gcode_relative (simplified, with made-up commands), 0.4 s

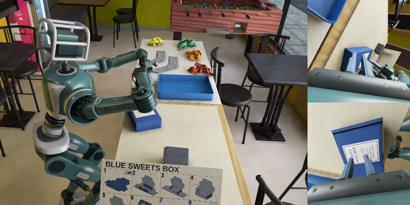R 397 -158 121, 13 -1 -99, -98 14 -13, 30. L 525 16 147, -7 -77 -64, -5 -64 77, 16. Base. Camera -182 -1310 964, 41 74 -54, 88 -47 3

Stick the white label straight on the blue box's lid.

T1 G91 G1 X8.3 Y-1.1 Z-27.8 A0.5 B4.6 C-0.6 S30.0
